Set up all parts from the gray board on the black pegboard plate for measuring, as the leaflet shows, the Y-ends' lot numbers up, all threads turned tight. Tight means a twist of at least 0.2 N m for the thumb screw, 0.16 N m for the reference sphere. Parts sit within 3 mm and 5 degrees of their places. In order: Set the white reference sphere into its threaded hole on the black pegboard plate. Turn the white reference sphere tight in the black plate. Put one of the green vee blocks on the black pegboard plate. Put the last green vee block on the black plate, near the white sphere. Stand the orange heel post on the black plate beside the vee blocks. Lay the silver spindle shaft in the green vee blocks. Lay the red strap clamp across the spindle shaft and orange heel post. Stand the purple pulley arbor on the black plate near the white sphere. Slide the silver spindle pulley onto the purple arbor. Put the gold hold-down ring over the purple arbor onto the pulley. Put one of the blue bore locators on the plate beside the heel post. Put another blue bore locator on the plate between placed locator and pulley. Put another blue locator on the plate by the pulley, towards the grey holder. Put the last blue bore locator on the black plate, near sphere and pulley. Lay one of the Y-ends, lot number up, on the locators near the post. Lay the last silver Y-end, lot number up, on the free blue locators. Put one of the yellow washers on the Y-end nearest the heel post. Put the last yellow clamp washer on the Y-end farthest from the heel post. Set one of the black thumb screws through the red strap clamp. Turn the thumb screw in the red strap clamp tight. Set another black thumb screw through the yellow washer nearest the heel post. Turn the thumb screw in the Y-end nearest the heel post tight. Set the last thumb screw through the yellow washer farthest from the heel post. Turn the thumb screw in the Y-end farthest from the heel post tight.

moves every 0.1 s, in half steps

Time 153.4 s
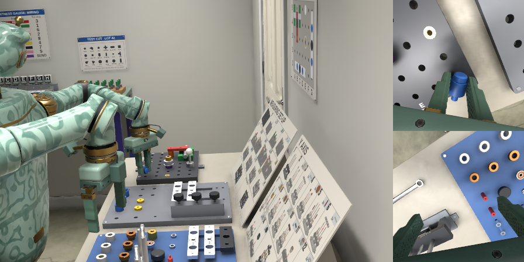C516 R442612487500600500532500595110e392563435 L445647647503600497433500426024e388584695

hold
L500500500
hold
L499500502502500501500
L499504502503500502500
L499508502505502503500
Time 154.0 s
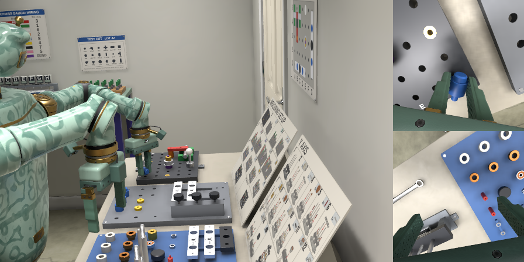C516 R442612487500600500532500595110e392563435 L445648647503600499433501426024e389584695

L500510500
L500508500
hold
hold
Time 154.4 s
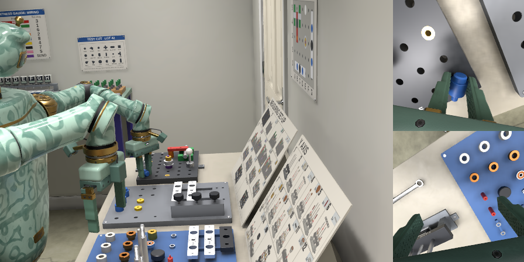C516 R442612487500600500532500595110e392563435 L445649647502600500432501427024e390585695

hold
L498500499500500500510
hold
hold
hold
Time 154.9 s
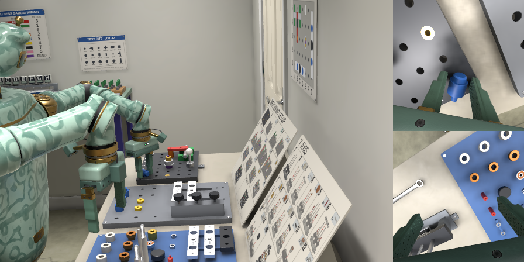C516 R442612487500600500532500595110e392563435 L445649647502600500432501427034e390585695

L499498502504500505500
L498498503512500514500
L498498503518500520500
L499498502522500522500
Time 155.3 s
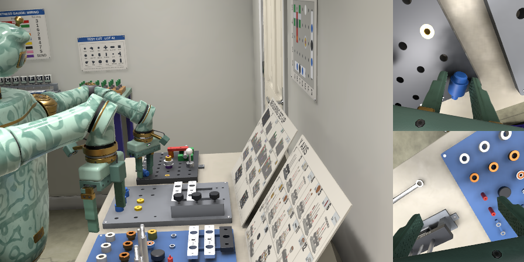C516 R442612487500600500532500595110e392563435 L444649648495600506432501427034e396586693

L497496501522500522500
L497496501520500521500
L499498502520500521500
L499498502522500522500e551498473
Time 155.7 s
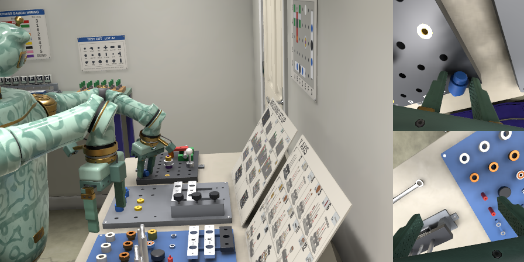C516 R442612487500600500532500595110e392563435 L444649648477595522432501426034e407589688

L499498502516500516500
L499498502507500509500
hold
hold
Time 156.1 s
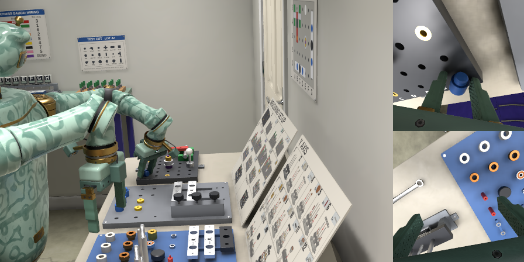C516 R442612487500600500532500595110e392563435 L444649648470591529432500427034e412588685

hold
hold
L498500499
hold
hold
L500498500501500498466
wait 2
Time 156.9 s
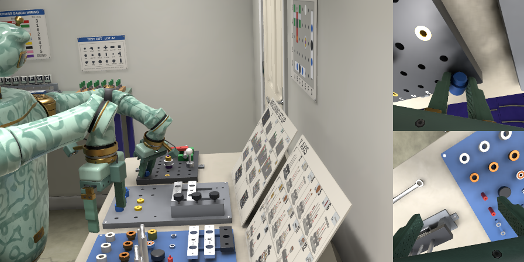C516 R442612487500600500532500595110e392563435 L444649648470591529432501427023e412588685

L498500499
L498498499
L498484499
L499468502
L499464506497494498500
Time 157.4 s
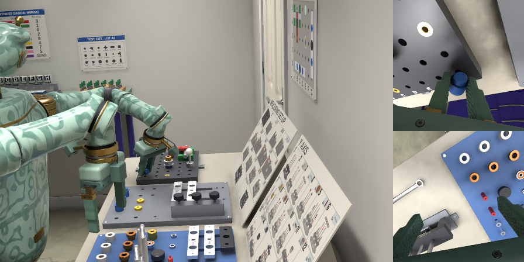C516 R442612487500600500532500595110e392563435 L444646648470591529432501427024e412587685

L498468511492488493500
L500480516488482486500
L500494519486478480500
L501500522486474477500
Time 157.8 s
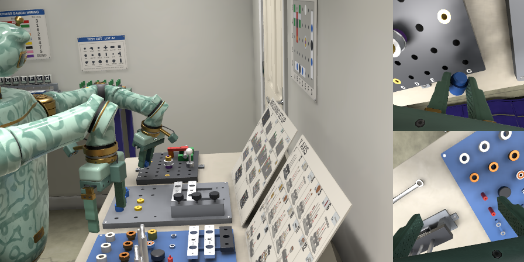C516 R442612487500600500532500595110e392563435 L444641651476595518442501419024e404585690

L503500523486474477500
L503500523487474476500
L503500523487474476500
L502500524488474474500
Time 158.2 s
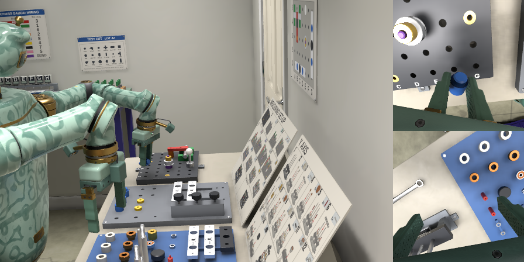C516 R442612487500600500532500595110e392563435 L445642656491599505459501409024e390584695

L502500524490474473500
L504500524492474474500
L504500524492474474500
L503498525493474473500
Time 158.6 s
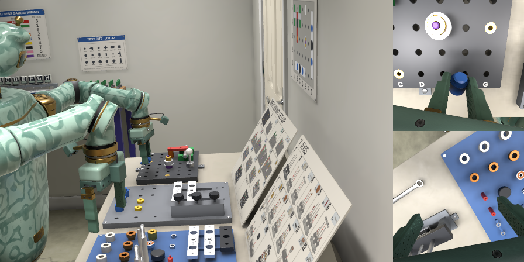C516 R442612487500600500532500595110e392563435 L446642661510599498477501403024e377581697

L502496527496474472500
L504496528498474473500e444504499
L504498528498472473500
L503498530498472473500
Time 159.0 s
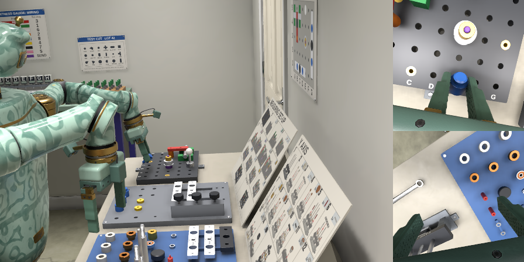C516 R442612487500600500532500595110e392563435 L447641667530595500497501400024e365581697

L503496530500474472500
L503496530503474472500
L503496530505474473500
L502496532505474473500
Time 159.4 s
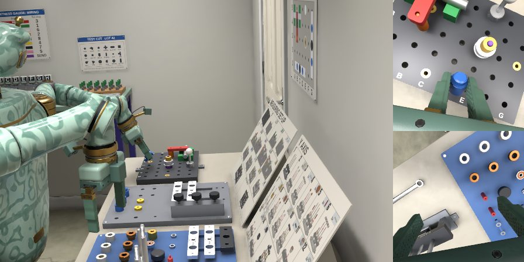C516 R442612487500600500532500595110e392563435 L448641674548587509517501401024e355582696

L499496532507474474500e466516491
L499496532508474475500e472518492
L501494533508474475500e476520493
L501494533510474476500
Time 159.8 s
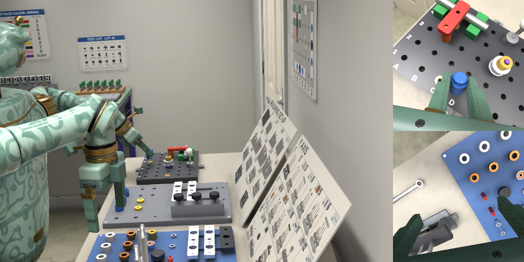C516 R442612487500600500532500595110e392563435 L448640681561576523535500406024e348585694

L500494535513472475500
L498494534513472475500
L498494534514474476500
L497492536516474477500e499530497
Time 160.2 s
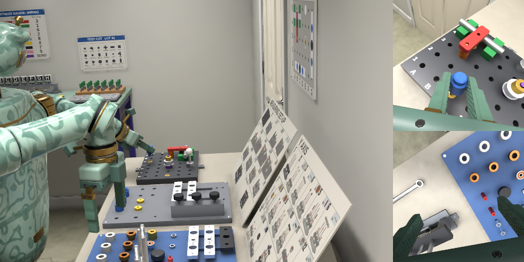C516 R442612487500600500532500595110e392563435 L448639687567563540551500414024e347589694

L497494536518474478500
L497498533517472480500
L496502530516474482500e538500511
L496514523512484488500e537482513
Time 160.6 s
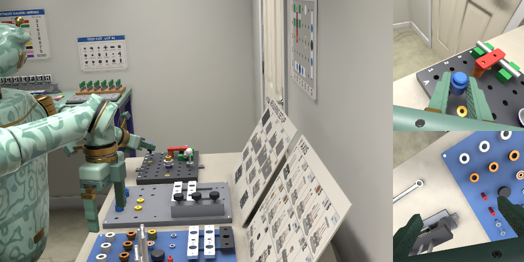C516 R442612487500600500532500595110e392563435 L447638694566546559567500426024e351593694

L498522515e527478509
L498518508e516484505
L499508502500500500500e508494502
hold
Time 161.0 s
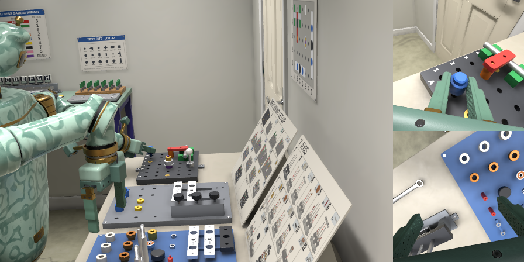C516 R442612487500600500532500595110e392563435 L447642697565542564570500429024e355590696

hold
L497504501500506500500
L498510499500512500500
L498510499500510500500
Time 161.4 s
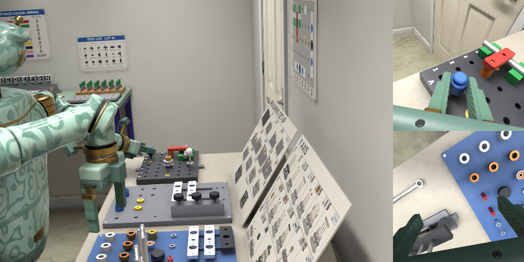C516 R442612487500600500532500595110e392563435 L447643697567541561567500426024e353589695

Le504490500
L500502500
L502500501e508490502
L499500502
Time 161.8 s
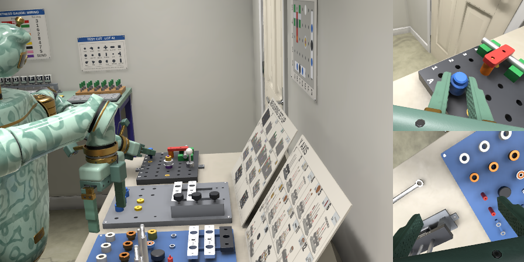C516 R442612487500600500532500595110e392563435 L447644697568541560566501425024e354587696

L496500500
L498502499
L500506500
L500510500
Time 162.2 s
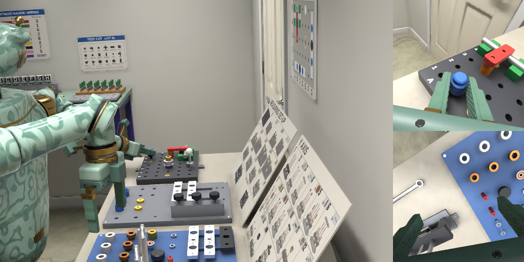C516 R442612487500600500532500595110e392563435 L447645697568541560566500425024e355587696

L497510501e512492503
L497512501e517492503
L497512501e520492502
hold
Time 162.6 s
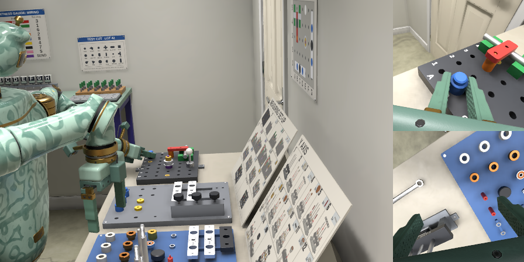C516 R442612487500600500532500595110e392563435 L447647697569541560566500425024e358586697

hold
L497502501
hold
L497502501499500502510
hold
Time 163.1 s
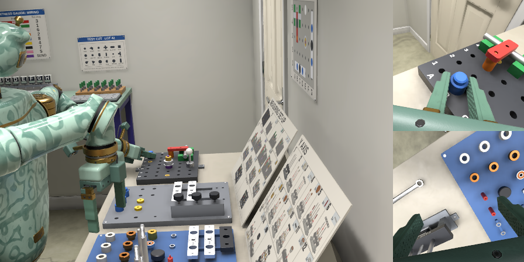C516 R442612487500600500532500595110e392563435 L447647697568541560566500425034e358585697

L500500500
hold
L500498500
L500484500
L500464500
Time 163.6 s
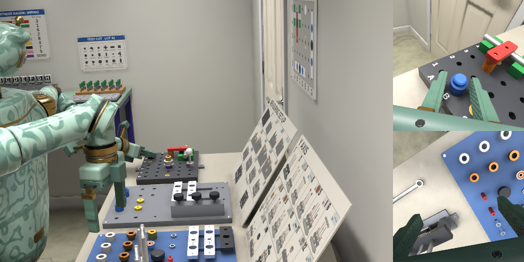C516 R442612487500600500532500595110e392563435 L447645697568542560566500425034e357585697

L498448499
L499442497500498500503
L497458486496488502500
L492478474491478507500
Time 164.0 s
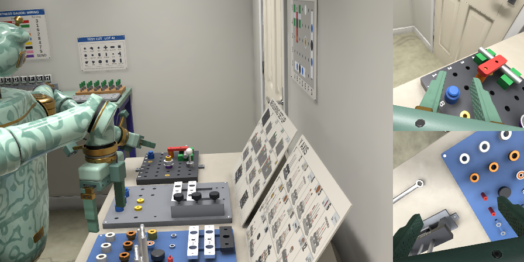C516 R442612487500600500532500595110e392563435 L446636695564544563570500429037e353583696

L490492466489470510500
L489498463488466512500
L488502462488466512500
L488502462488466509500
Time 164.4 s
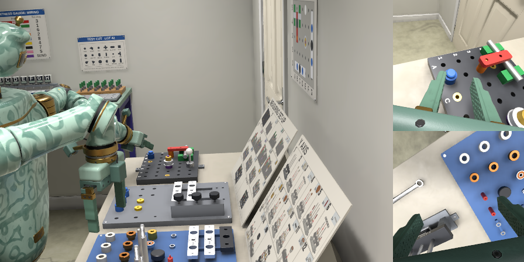C516 R442612487500600500532500595110e392563435 L444635688547553570583500444037e368586697

L488500462486464508500
L489500461486464508500
L488500458487464506500
L488500458485464505500
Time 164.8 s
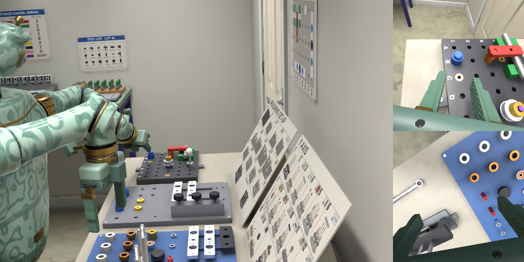C516 R442612487500600500532500595110e392563435 L441636678523564573595500470037e385585696

L487502460485464505500
L487502460484464504500
L488500458485464502500
L489500456485464502500e550476483
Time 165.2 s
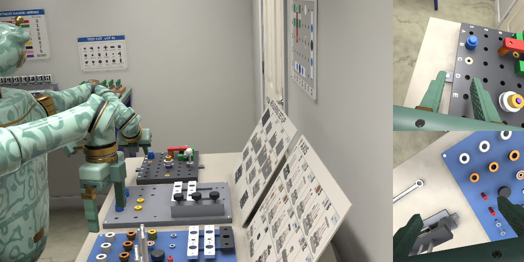C516 R442612487500600500532500595110e392563435 L439636670504573569600500495037e398583693

L489502456484466500500e544470482
L487502455484466500500
L487500455482466499500
L490500454483464497500
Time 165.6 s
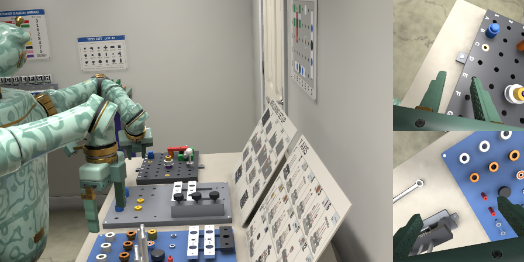C516 R442612487500600500532500595110e392563435 L437637660488581558598500520037e406578689

L490500454484464495500
L490502454484466495500
L492502455484466495500
L492500455485466493500
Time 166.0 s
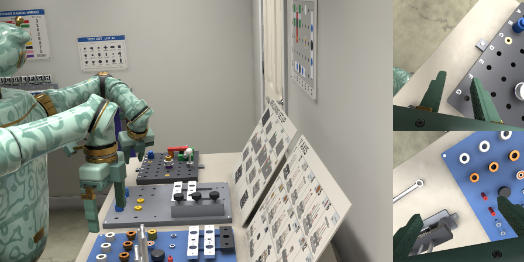C516 R442612487500600500532500595110e392563435 L435637650478587544589500545037e409576687

L493500454485466491500
L493500454485466491500
L495500455486466492500
L495500455487466490500
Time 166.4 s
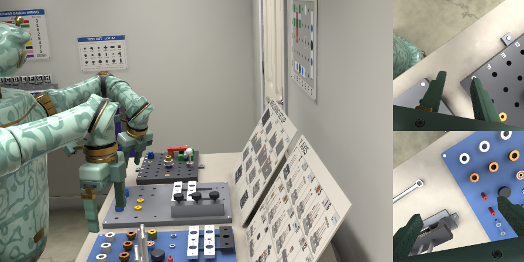C516 R442612487500600500532500595110e392563435 L434637642475592531578500563037e411575686

L495500455488466488500
L495500455488466488500
L496498456489466487500
L496498456489466487500
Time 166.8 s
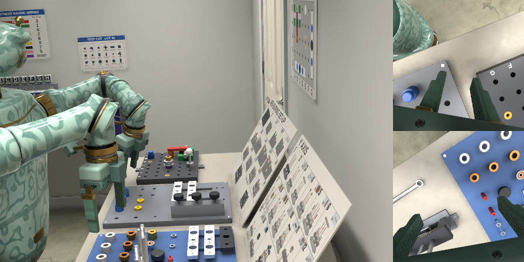C516 R442612487500600500532500595110e392563435 L433637631478596516557499583037e411575686

L496500456490466485500
L498500457492466486500
L498500457492466486500
L498498457493466484500
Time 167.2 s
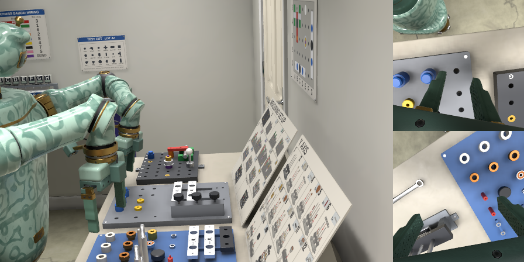C516 R442612487500600500532500595110e392563435 L433637621486599505534500594037e412575685

L498498457496468484500
L498498457496468484500
L500502458496466484500
L499508462498468485500
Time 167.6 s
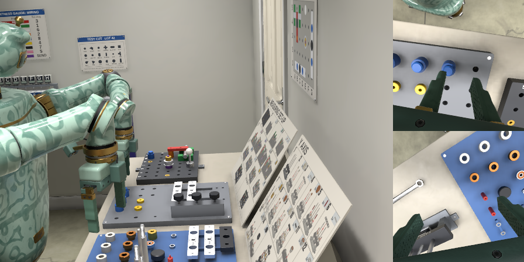C516 R442612487500600500532500595110e392563435 L433637613496600501513499599037e416573682

L498518473499478490500
L497524482
L498518492
hold
